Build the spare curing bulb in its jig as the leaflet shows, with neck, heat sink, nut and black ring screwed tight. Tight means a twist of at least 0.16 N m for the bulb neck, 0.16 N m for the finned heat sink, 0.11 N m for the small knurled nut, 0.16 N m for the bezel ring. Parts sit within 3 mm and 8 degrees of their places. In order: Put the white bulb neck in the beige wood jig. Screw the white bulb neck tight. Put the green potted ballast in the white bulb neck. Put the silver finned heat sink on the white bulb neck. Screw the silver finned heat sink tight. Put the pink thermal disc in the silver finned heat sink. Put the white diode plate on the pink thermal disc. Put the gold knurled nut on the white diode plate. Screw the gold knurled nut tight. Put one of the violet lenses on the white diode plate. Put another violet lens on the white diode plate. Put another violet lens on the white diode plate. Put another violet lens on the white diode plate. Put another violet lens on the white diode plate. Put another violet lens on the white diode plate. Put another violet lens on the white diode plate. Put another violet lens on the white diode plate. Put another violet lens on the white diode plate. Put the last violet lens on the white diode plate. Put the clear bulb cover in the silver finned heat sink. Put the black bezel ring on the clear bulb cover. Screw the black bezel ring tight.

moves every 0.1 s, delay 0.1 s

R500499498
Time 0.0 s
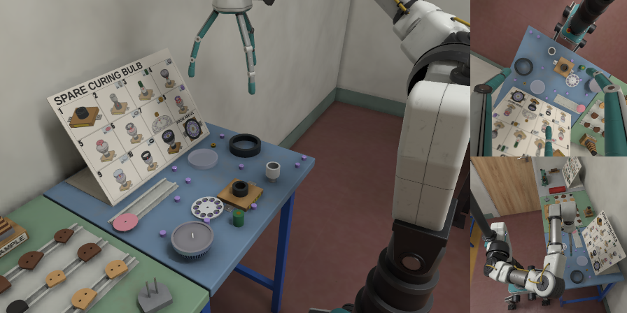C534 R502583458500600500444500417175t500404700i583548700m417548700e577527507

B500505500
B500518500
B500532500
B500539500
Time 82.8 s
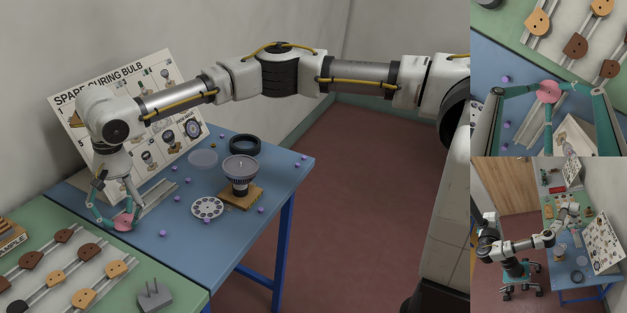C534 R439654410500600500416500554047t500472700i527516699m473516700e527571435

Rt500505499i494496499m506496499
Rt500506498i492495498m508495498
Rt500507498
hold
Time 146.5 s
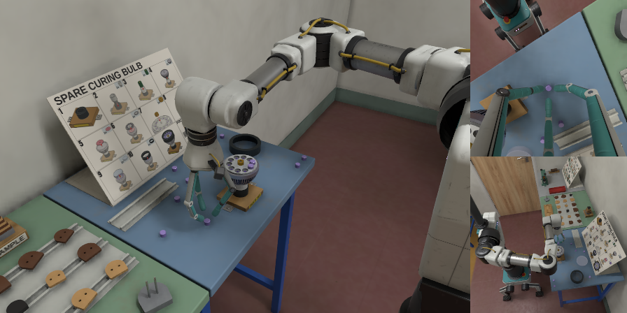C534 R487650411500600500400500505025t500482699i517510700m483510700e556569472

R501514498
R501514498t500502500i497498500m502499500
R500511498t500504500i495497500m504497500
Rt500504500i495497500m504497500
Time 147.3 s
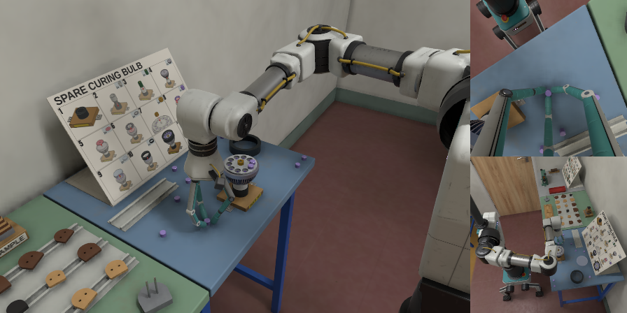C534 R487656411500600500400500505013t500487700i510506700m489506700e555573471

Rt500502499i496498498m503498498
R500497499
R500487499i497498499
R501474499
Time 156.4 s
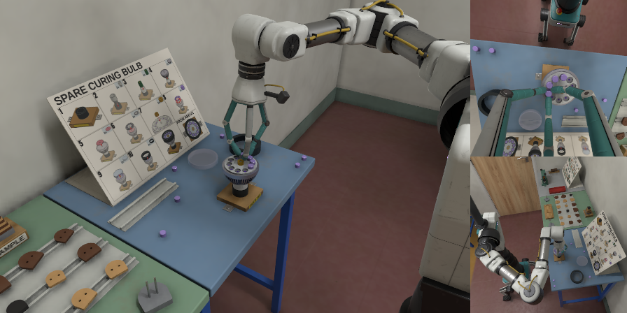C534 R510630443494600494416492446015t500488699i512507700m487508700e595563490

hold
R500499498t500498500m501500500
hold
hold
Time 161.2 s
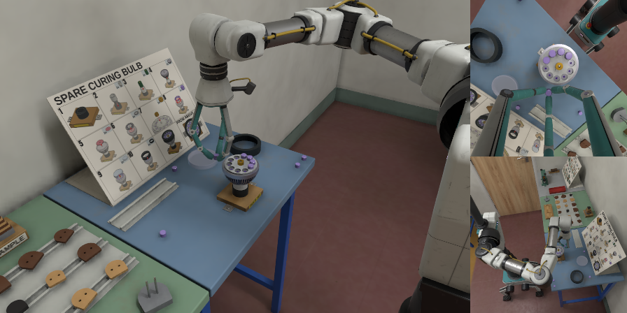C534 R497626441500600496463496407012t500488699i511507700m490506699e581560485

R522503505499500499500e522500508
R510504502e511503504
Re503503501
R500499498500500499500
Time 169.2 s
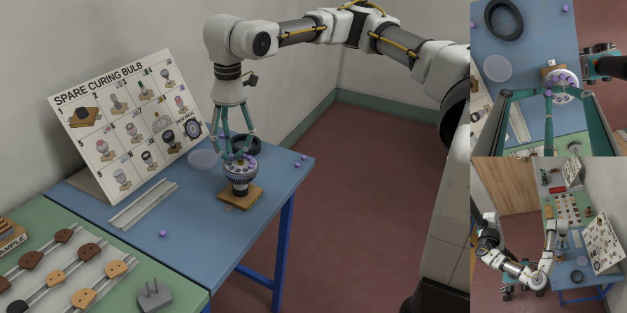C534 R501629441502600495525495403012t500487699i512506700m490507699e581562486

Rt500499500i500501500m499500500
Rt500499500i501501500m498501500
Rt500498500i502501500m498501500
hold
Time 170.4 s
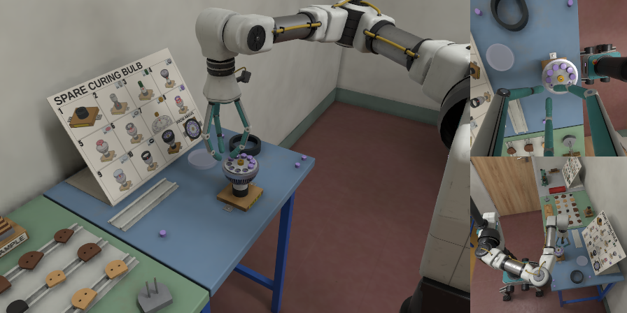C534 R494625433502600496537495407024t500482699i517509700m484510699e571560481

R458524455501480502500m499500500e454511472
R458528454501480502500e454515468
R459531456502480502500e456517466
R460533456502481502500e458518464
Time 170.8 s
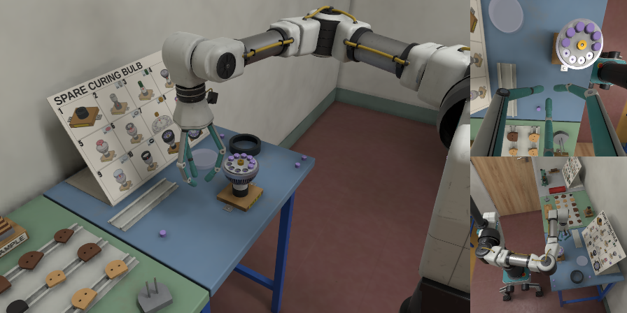C534 R479635418502600498558497418025t500482699i517509700m484510700e554564470

R461533457501481502500e462519463
R464532460501482502500e466518463
R469527467501485502500
R477521475501489502500
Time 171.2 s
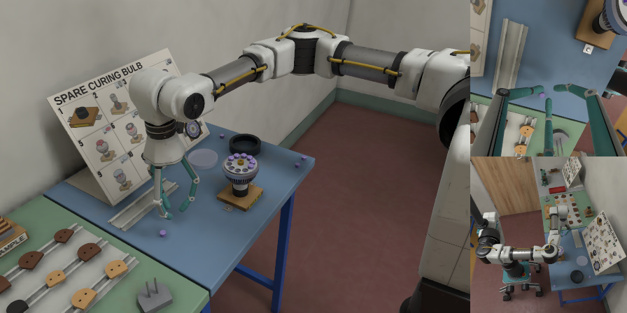C534 R466646405501600499574499433025t500482699i517509700m484510700e540570457

R487511485
R495504493500497501500
R500501498500499501500
R501500499
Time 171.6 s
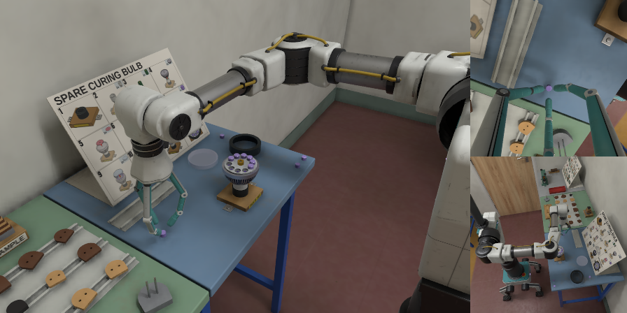C534 R462649401500600500578500437025t500482699i517509700m484510700e538572453

hold
hold
R501504499
R501510500
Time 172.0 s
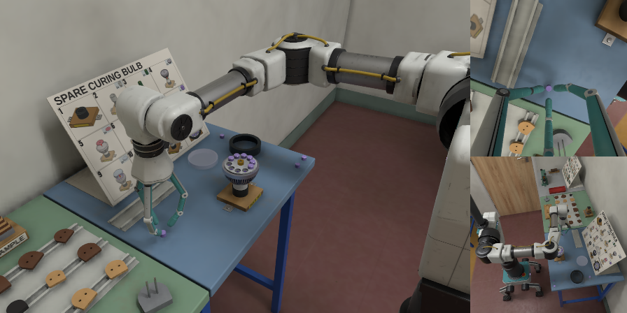C534 R462650401500600500578500437025t500482699i517509700m484510700e538572453

R501515500
R500515500t500502500i496498499m502498500
R500510499t500504500i495497499m504497500
R500505498t500504500i495498500m504497500
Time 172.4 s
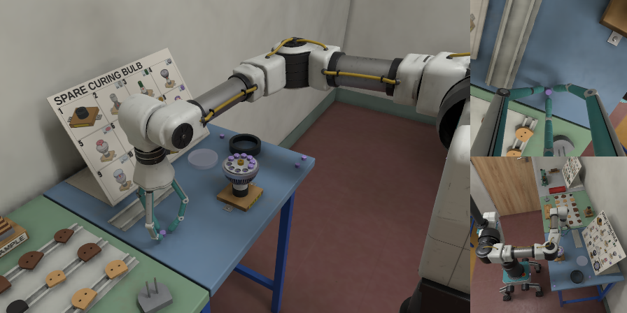C534 R462655402500600500578500437020t500484699i514508699m485508700e538575453

Rt500504500i496498500m505498500
Rt500504500i496498500m505498500
Rt500504500i496498500m505498500
Rt500501500i497498499m503498499
Rt500502499i496498498m503498498
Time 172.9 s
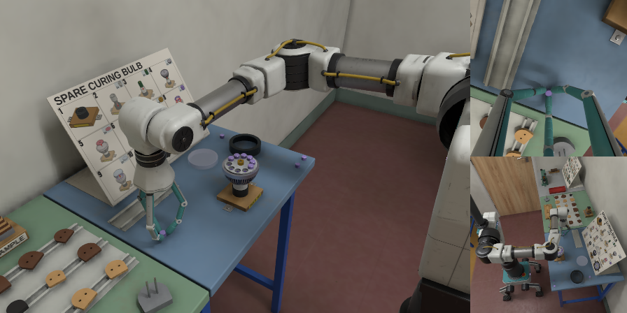C534 R462655401500600500578500437012t500488700i511506700m489506700e538576453

R501498499
R502491501
R506482504i497498499
R515472513
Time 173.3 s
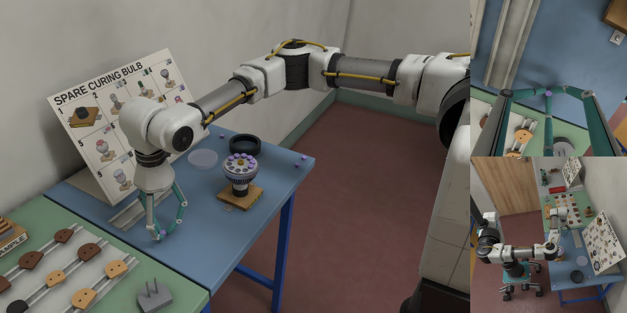C534 R462654402500600500578500437012t500487699i510506699m489506699e539574454

R525467522500500499500
R533465531500500498500e526479532
R537465534
R539467537500501498500
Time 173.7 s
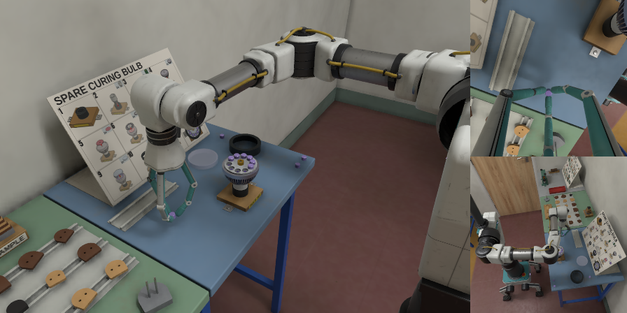C534 R473642411501600500578499437012t500487699i511506699m489506699e547568465

R541469537500501497500
R541470538
R541472537501500497500
R540474536e541486526
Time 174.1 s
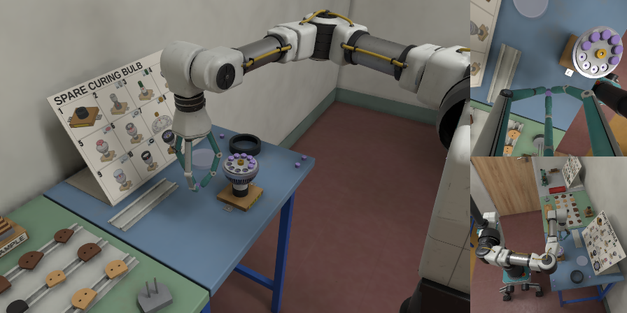C534 R487632425503600500577498436012t500487699i511506699m489506699e562563476

R537478533500500498500e540487523
R529485526500501498500
R520493518
R511498509500500498500
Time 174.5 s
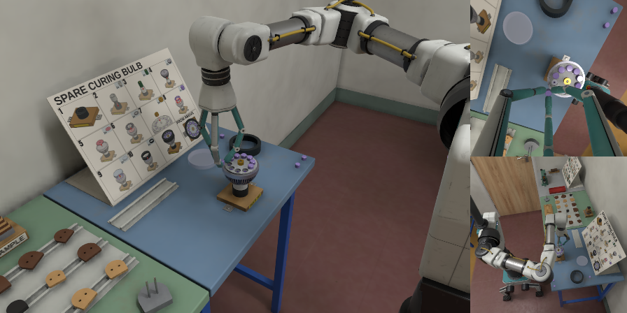C534 R498626434504600499577497436012t500487699i511506699m489506699e574560482

hold
hold
hold
R501504498502500500500
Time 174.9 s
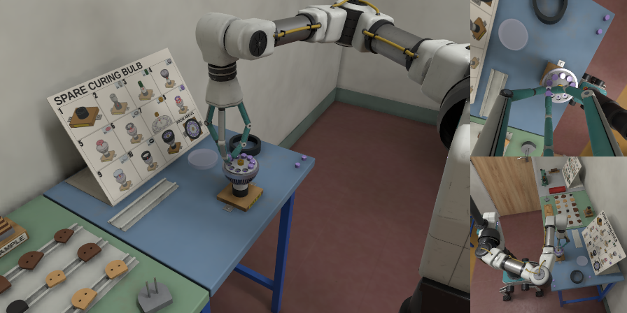C534 R500626436505600499577496436012t500487699i511506699m489506699e575560483

R502509499
R502510498502500501500
R501507499i498499499m502499499
Rt500501500i499500500m501500500
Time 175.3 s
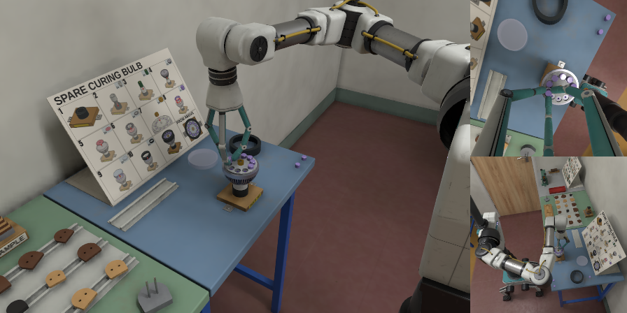C534 R500629436505600501577497436012t500487699i511506699m489506699e575561483

R500501499t500499500i501500500m499500500
Rt500498500i501500500m499501500
Rt500497500i502501500m498501500
Rt500498500
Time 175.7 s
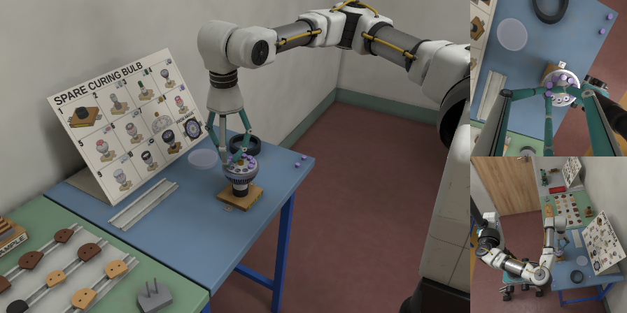C534 R500630436504600501577497436015t500486699i512507699m488507699e575561483

hold
hold
hold
R502490499m498501500
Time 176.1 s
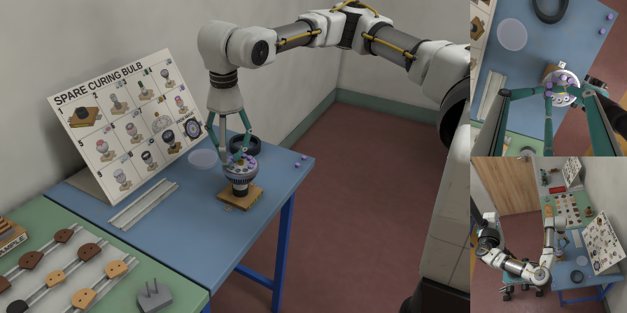C534 R500630436504600501577497436017t500484699i513507699m488507699e575561483

R504481501t500498500i502501500m496502500
R515478508500498500500t500497500i504502500m496502500
R527484516500496501500i503502500
R540496525500495501500m499501500
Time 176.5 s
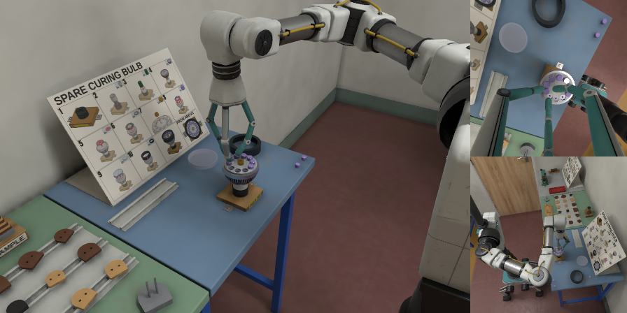C534 R506624440504600501579498438025t500482699i516509700m483509699e580559485

R547505530500494501500e558505519
R550514532499493501500
R550519531499493500500
R549524531499493500500
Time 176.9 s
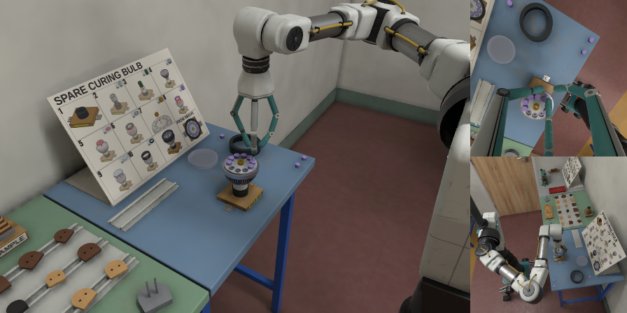C534 R521628450502600501583499444025t500481699i516509700m483510699e601562491

R547525530500494501500
R546527530500494501500
R545528529500494501500
R543530527500494501500
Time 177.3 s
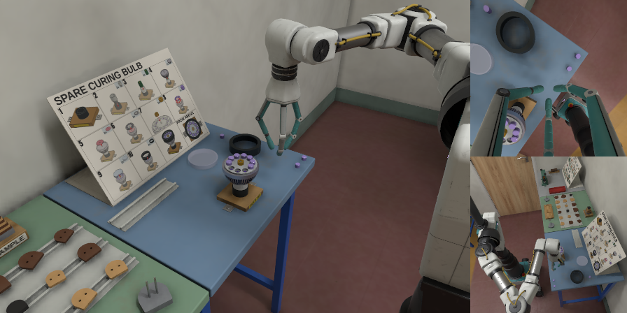C534 R537637460501600500587499450025t500481699i516509700m483510699e622567491

R539531524500494500500
R531528518500496500500
R520523512
R510514506
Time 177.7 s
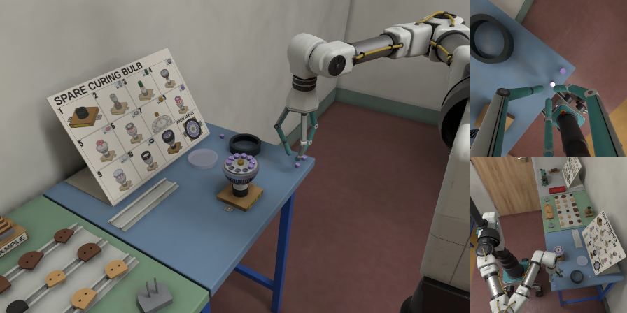C534 R549648468500600500589500455025t500481699i516509700m483510699e637570489

R504506501
hold
hold
R500505499
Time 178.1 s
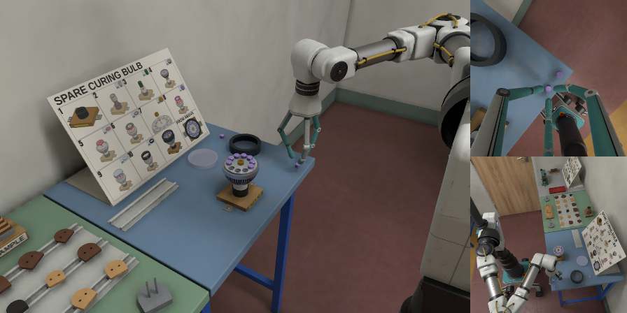C534 R550649468500600500589499455025t500481699i516509700m483510699e638570489

R500510499500499500500
R500515499
R500514499t500503500i498498500m502499500
R500510499t500505500i496497500m504498500
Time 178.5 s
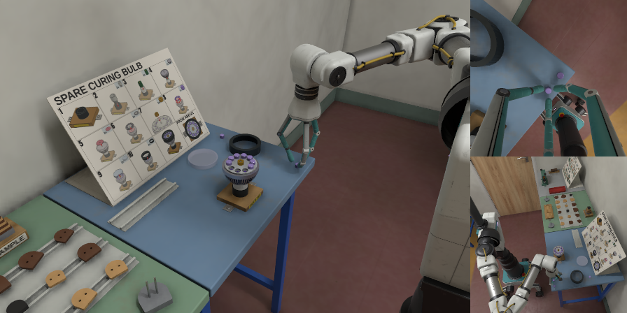C534 R550654468501600500590499456022t500483699i515508700m484509699e638572489

R501506498t500505500i496497500
Rt500505500i495498500m504498500
Rt500505500i495498500m504498500
R500498499t500505500i495498500m504498500
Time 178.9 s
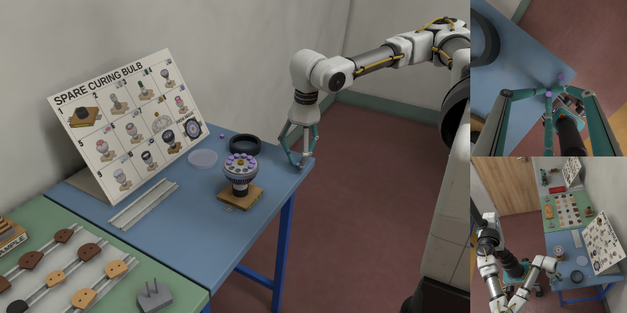C534 R550656468501600500590499456013t500488700i511506700m488507700e638572489

Rt500502499i497498499m502498499
Rt500502499i496497498m503497498
R500497499
R499489498i497498498m504499499
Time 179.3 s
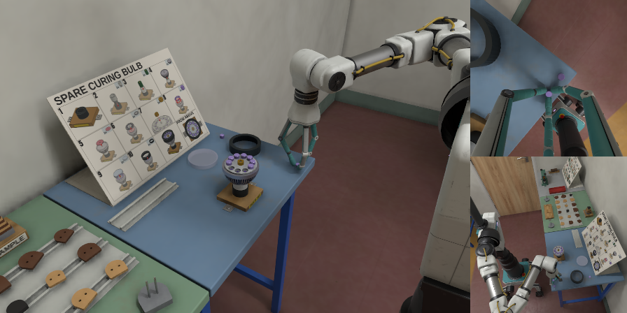C534 R550656468500600500590499456012t500488700i510506700m488506699e638572489

R497477497e502491501
R491463491501498500500e493487503
R483454485501496500500
R472453476501493499500
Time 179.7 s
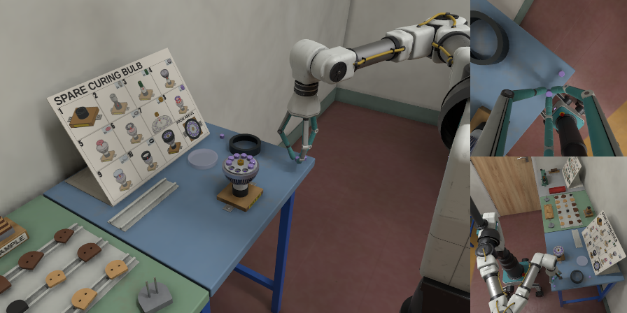C534 R547645466500600500590500457012t500489700i511506699m489507699e635569490

R464456471501491499500
R458463466501490498500
R455468464500489498500
R453473461500489498500e435487498
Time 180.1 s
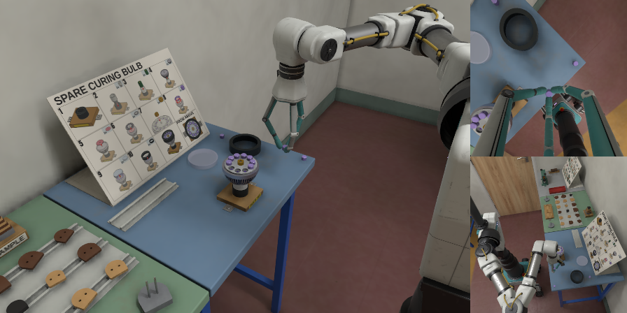C534 R531631455502600501595498470012t500489700i511506699m489507699e615565492

R452476461500489499500m503497499e435486493
R451481460500489499500e436486489
R451485460501488499500e436491485
R451490461500488499500e439494482
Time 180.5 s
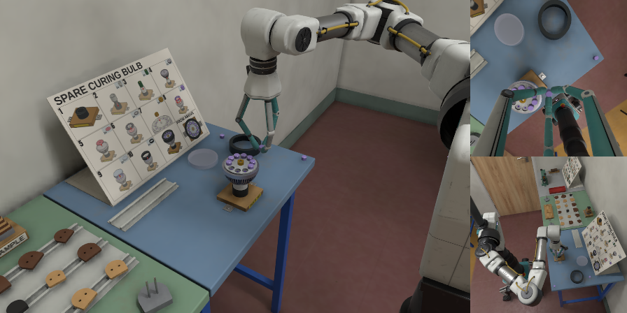C534 R514625442504600502599497483012t500489700i511506699m488507699e591560489

R454495463500489499500
R464502470500492499500
R476507479501494500500
R488507488
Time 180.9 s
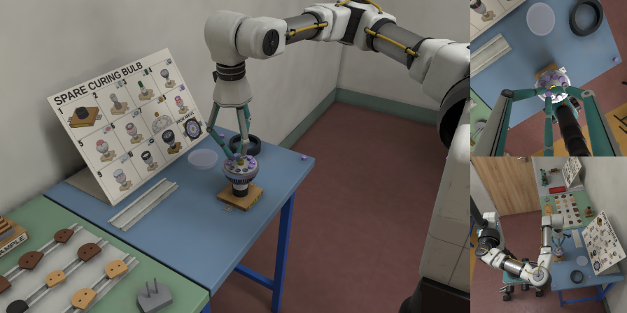C534 R502625433505600503600495492012t500489700i511506699m488507699e574559482

hold
hold
hold
R501504500499500501500
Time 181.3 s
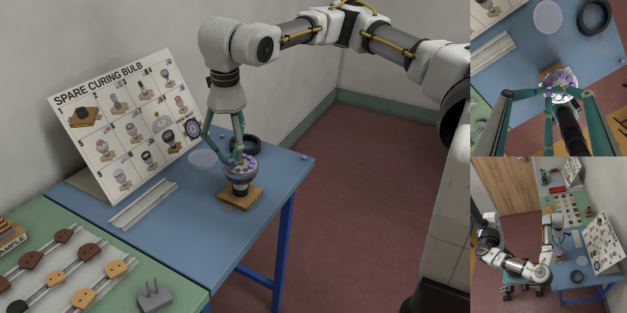C534 R501626432504600503600496494012t500489700i511506699m488507699e573560482

R501509500498500502500
R501510500
R501506500i498499500m503499499
R500502498t500501500i499500500m501500500
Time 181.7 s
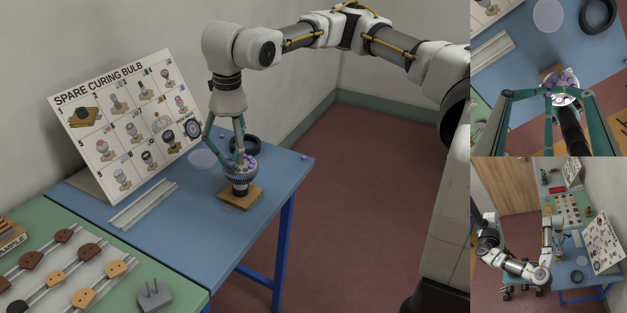C534 R501629432503600501600497494012t500489700i511506699m488507699e574562483

Rt500499500i501500500m499500500
R500500498t500498500i501500500m498500500
Rt500497500i502501500m498501500
Ri502501500m498501500
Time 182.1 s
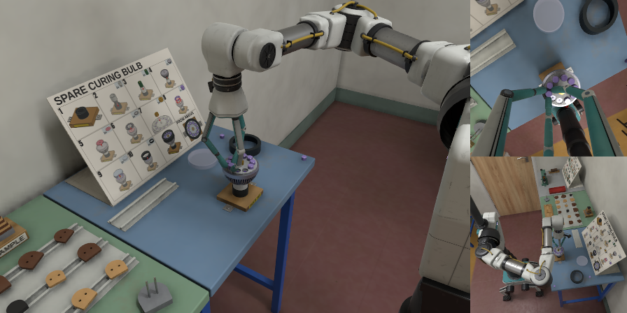C534 R501630432503600501600497494015t500487700i512507700m487507699e574562483

hold
Rm498501500
hold
Rm498501500
hold
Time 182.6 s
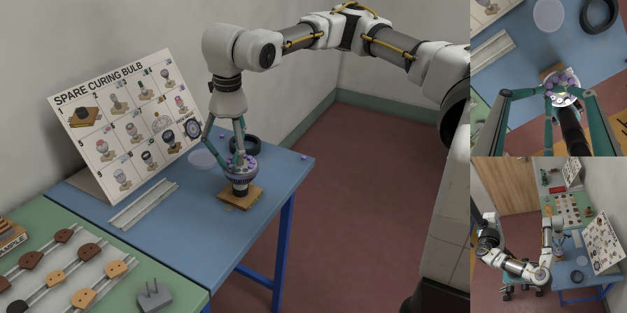C534 R501630432503600501600497494018t500485700i513507699m485508699e574562483

hold
R502489500500501500500
R505481503500504500500t500497500i503501500m497502501
R515479512500512500500t500495500i503502500
R527486521500521501500t500496500m499501500
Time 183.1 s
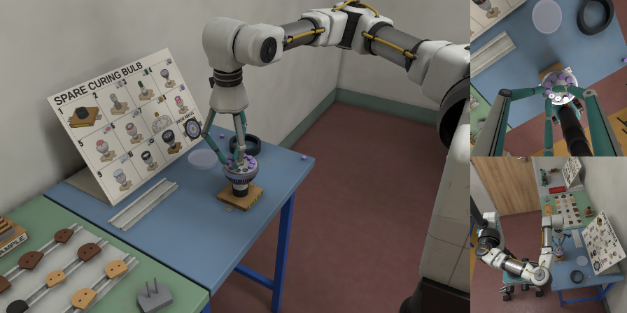C534 R504625434503600501599498486025t500482700i516509700m482510700e576560484

R537497531500528501500m501500500e549498518
R543505535500532501500
R544512536501534500500
R544516536501534500500
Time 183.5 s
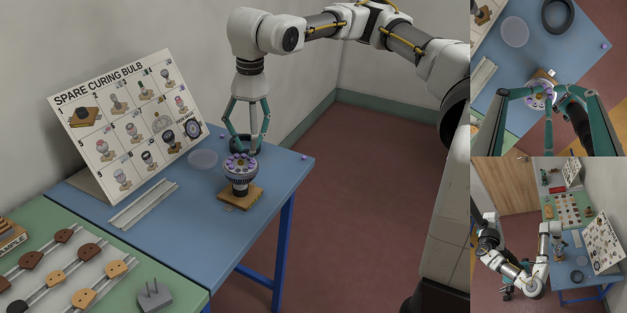C534 R516626445501600500589499454025t500481700i516509700m483510700e595561490

R543519535501533500500
R543520535500533500500
R543521535500533500500
R542522535500533500500
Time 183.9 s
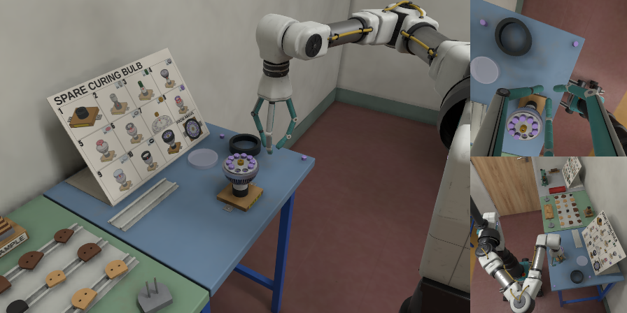C534 R533634459501600500560499420025t500481700i516509700m484510700e615565492

R542524534501533501500e561507496
R542525534501533500500
R541525533501532501500
R538524531500529500500
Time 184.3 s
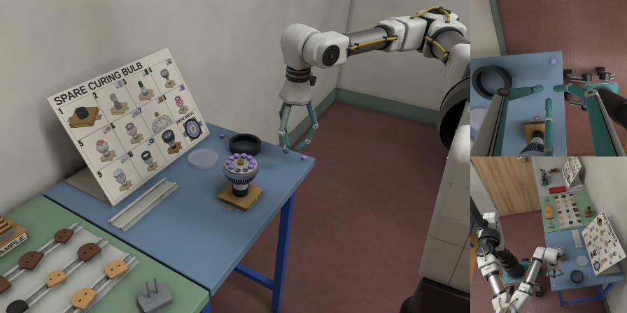C534 R546642470500600500529500404025t500481700i516509700m484510700e635567490

R531522526500524500500
R523518519500518500500
R513511510
R505504503501504500500
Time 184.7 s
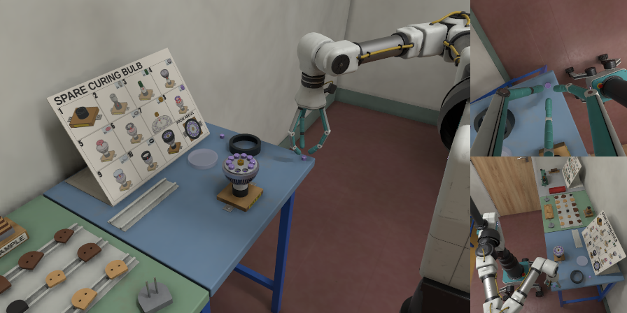C534 R555649477500600499505499400025t500481700i516509700m484510700e646569486

hold
R500499498
hold
hold
R500504499
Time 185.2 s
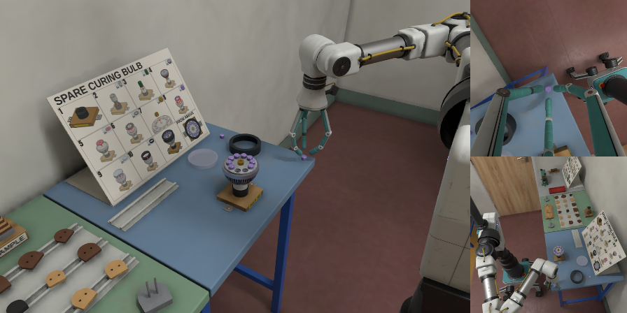C534 R556650477500600500504500400025t500481700i516509700m484510700e647569486

R499510499
R499514499
R500514499t500504500i497499500m503498500
R500510498t500506500i496497500m505497500
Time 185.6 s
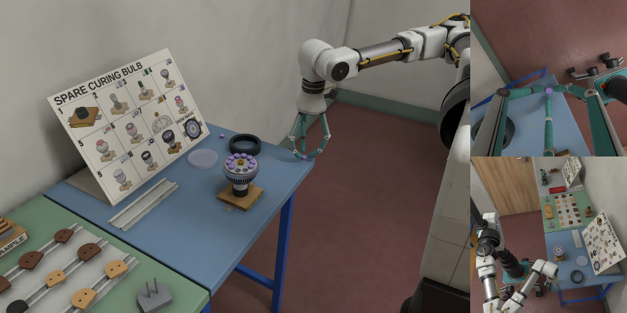C534 R555654478500600500504500400024t500482700i516509700m484509700e646570487

R500506498t500506500i496497500
Rt500506500i496497500m505497500
Rt500506500i495498500m505497500
Rt500501500i499500500m501499500
